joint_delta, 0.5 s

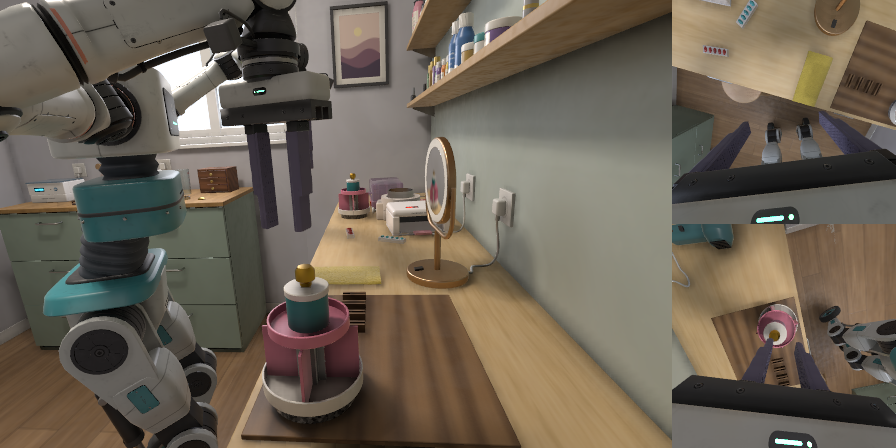R joints 115 99 -93 114 -85 111 -27, 302 -492 258, 1 0 -100, -69 73 -1, 40. L joints 124 6 -110 83 -54 81 -112, 441 -12 291, 0 0 -100, 0 -100 0, 128. Torso joints 375. Base. Camera 228 -921 361, 30 92 -25, 94 -33 -5

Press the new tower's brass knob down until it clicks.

R521508526543535542545553 L501500500500500500500500 B500500500
